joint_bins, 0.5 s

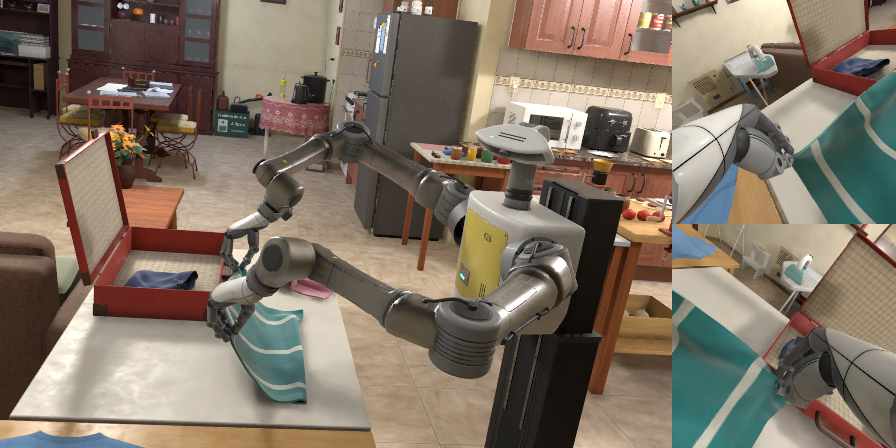R joints 96 72 -96 98 -104 50 -122, 670 -253 144, 0 5 -100, 100 -2 0, 1, tips 18 46 131, 25 62 135, 7 63 135, -11 59 131. L joints 71 60 -60 104 76 -56 45, 716 158 169, -9 -24 -97, -93 37 -1, 0, tips 18 -48 133, 25 -62 135, 6 -57 133, -11 -55 131. Torso joints 613. Base. Camera 830 1331 762, -24 -93 -29, -97 21 11

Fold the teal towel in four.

131 128 126 128 130 128 127 0 128 128 128 128 128 128 128 128 128 128 128 128 130 128 128 128 130 127 128 0 128 128 128 128 128 128 128 128 128 128 128 128 124 128 128 128
